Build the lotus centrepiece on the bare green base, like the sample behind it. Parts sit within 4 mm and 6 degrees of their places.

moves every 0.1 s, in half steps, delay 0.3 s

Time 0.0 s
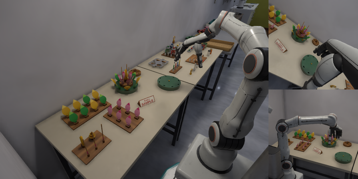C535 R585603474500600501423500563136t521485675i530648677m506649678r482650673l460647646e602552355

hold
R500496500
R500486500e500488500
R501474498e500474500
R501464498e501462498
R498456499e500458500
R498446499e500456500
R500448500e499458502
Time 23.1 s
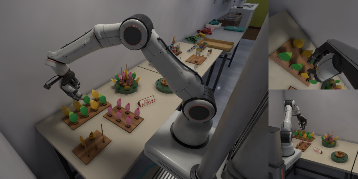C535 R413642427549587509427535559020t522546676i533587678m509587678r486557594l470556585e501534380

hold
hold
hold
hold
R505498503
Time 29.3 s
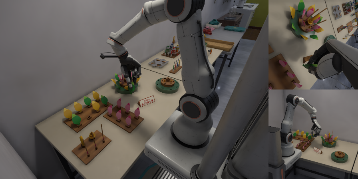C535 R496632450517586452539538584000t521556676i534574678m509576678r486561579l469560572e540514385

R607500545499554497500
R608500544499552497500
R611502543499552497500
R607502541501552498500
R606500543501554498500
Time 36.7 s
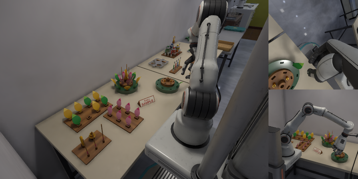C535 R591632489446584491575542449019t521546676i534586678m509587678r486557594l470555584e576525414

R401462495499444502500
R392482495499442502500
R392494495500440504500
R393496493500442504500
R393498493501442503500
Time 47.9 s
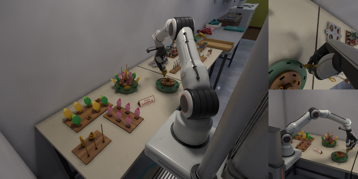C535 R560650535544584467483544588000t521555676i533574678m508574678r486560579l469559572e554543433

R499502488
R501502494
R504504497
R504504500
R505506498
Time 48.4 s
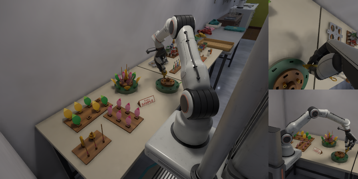C535 R559650533544584467482544588000t521554676i534574678m508574678r485561579l469559572e554541431

R504506497
R504506497
R504506497
R503506499
R499506497
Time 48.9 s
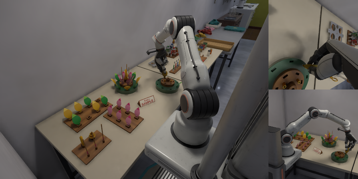C535 R560652533544583467482544588000t521554676i534574678m508574678r485561579l469559572e555542432

R497508496
R498508495
R499506497
R501502498
hold
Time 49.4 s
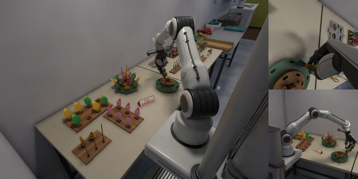C535 R560655533544583467482544588000t521554676i534573678m508574678r485561579l469559572e555543433

hold
Rt501509497i499496498m500496498
Rt500503499i500498499m500499499
R501498498t500499500i500501500m500501500l500500501
Rt500499500i500501500l500500501
Rt500498500i500502500m500502500l501500500
Rt500498500i500503500m500503500l501500500
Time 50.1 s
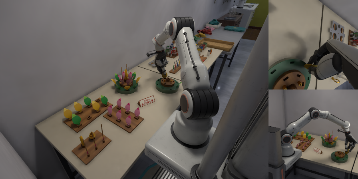C535 R560656533544584467482544588000t521554676i534573677m509574678r485561579l469559572e555543433

R499498497t500495500i500507500m500506500r500499501l501499501
Ri500509500m500508500r501497504l501497504
Rt501497500r500497509l502496506
Rt501500500r500497509l501498507
Rr500499504
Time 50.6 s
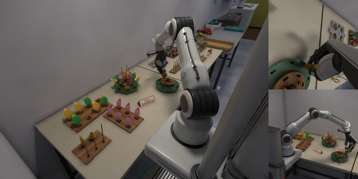C535 R560656533544583467482544588008t520549676i534579677m509580678r485561580l469559573e555544433

Rr500500503l500500503
R500496500r500500503l501500502
Rl501500503
Rr500500503
Rr500500503l500500502
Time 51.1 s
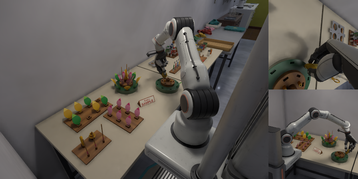C535 R560656533544583467482544588015t521548676i534584677m509585678r486557589l469556581e554544433

hold
hold
hold
R500498496
R498496495
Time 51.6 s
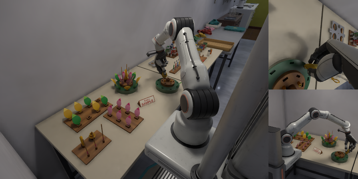C535 R560656534544584467482544588015t521548676i534584677m509585678r486557594l469556584e554544433

hold
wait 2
R499486506
R498474517
R496462525
R496452529
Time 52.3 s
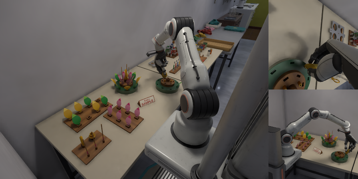C535 R560656533544584467482544588015t521548676i534584677m509585678r486557594l469556584e554543433

R495434522
R493416510t500497500i500503500m500503500
R486404493500498500500
R478400482500496500500
R463408463500492500500
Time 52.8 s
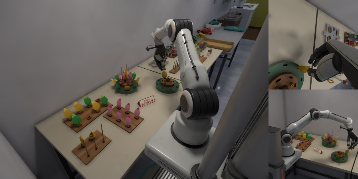C535 R559645540544583467482544588015t521548676i534584677m509585678r486557594l469556584e554546435

R448420445498490499500
R431440430498488499500
R422462420496486498500
R417480413496484498500
R413492411496484500500
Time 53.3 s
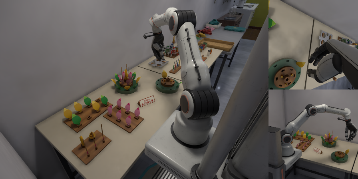C535 R551621533546584470477543587021t521545676i534587677m509588678r486557594l469556584e552534425

R410498409496484500500
R409498411497484501500
R405498414497484501500
R405498418496484500500
R402500421496484500500
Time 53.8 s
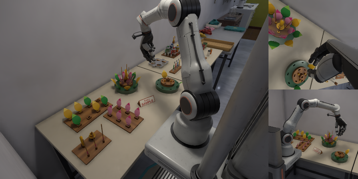C535 R529616511551583476465545582021t521545676i534587677m509588678r486557594l469556584e546522408

R400500424497484501500
R398500428497484501500
R396500432496482500500
R393500437496482500500
R389500441497484501500
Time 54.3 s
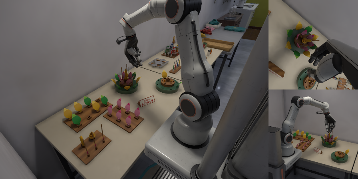C535 R502615490555582484453546575021t521545676i534587677m509588678r486557594l469556584e541517396

R388500446497484501500
R386500451497484501500
R386500455497484501500
R384502459497484501500
R389508462497484501500
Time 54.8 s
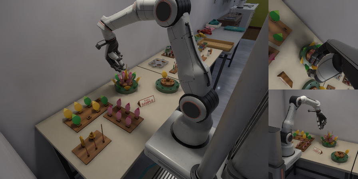C535 R473615474558581492442548565021t521545676i534587677m509588678r486557594l469556584e531519393

R393518464497484501500
R406536468499486502500
R417556472499488502500
R434574479499490502500
R449584485499492502500
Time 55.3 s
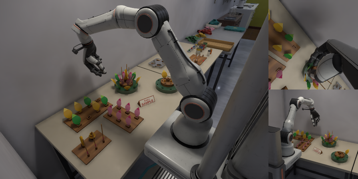C535 R442617463560580499433551554021t521545676i534587677m509588678r486557594l469556584e514529394

R467588489
R479588493501496503500
R490586497
R496580500
R501566503
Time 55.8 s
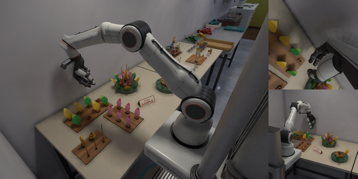C535 R425637457560580504429552548021t521545676i534587677m509588678r486557594l469556584e501542396

R504546502
R504524502
hold
hold
hold
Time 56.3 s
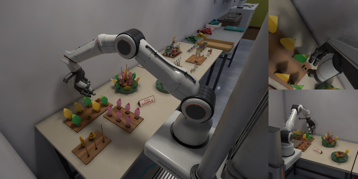C535 R423657456560580505428551547021t521545676i534587677m509588678r486557594l469556584e496550398

hold
hold
R505500503
hold
hold
hold
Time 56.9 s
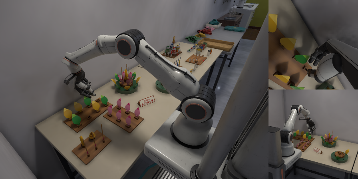C535 R423657457560580505428551548021t521545676i534587677m509588678r486557594l469556584e496549398

R492498485
R485500469
R477502458
R476502456t500502500i500499500m500498500
R479502462t500504500i500497500m500496500
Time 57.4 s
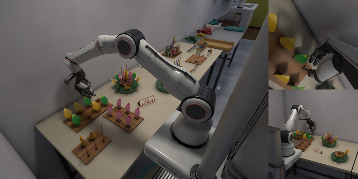C535 R423657456559580505428551548021t521545676i534587677m509588678r486557594l469556584e496549398

R485502469m500496500
R492500485t500504500i500497500m500496500
Rt500503500i500497500m500496500
Rt500503500i500497500m500496500
Rt500503500i500496500m500495500
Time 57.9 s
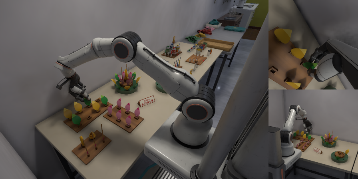C535 R417658446560580505428551548015t521548676i534585678m509584678r486557594l469556584e493551393

R503500499t500503500i500496500m500495500
Rt500503500i500496500m500495500
R503498499t500503500i500496500m500495500
Rt500499500i500496500
Ri500496500m500501500
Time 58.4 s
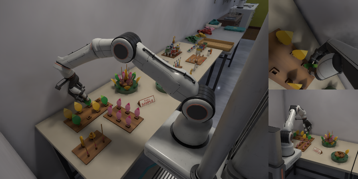C535 R416658445560580505428551548003t522553676i534580678m509577678r486557594l469556584e493551393

Rt500503499i499500500m500499499
Rt500509498i499499499m500497498r500500498l501500498
Rt501513496i499497498m500494497r500500496l501501496
Ri499495498m500493497r500500496
Rr500500496l501501496
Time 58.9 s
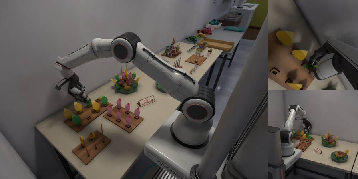C535 R416658445560580505428551548001t522553676i534575678m509575678r486557594l469556584e493551393

Rm499493497r500500496l501501497
R502496501r500500496l501501497
R502484501r500501496l500501497
R502470501
R502454501r500501496l500501497
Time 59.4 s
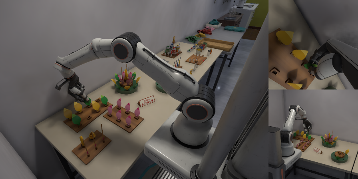C535 R416658445560580505428551548000t522555676i533575677m509574678r486557588l470557579e493551393

R504442500
R508426502r499501496l500501497
R516412504
R533406511
R551412515r500502499
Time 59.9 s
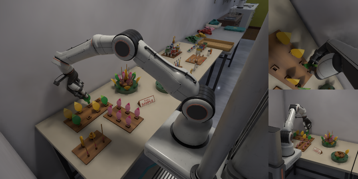C535 R416648445559580505428550548000t522555676i533576677m509574678r486558582l470559574e496546392

R572428522
R590444527500500500500
R603464532
R613480535
R616492537500502500500
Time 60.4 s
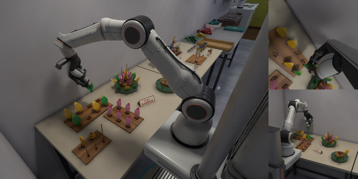C535 R426628448559581505428550548000t522555676i533576677m509574678r486560580l469559573e506534390

R615496538
R614498542
R612498545503500499500
R608498548
R611498552502500501500
